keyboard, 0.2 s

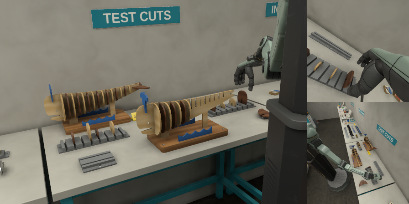R 469 380 1391, -3 100 6, -34 -6 94, 89, tips 20 2 149, 27 110 150, 5 110 150, -16 110 146. Base. Camera 1307, -2 31 95, 100 5 0

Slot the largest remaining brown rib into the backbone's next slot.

> d2 f5 w1
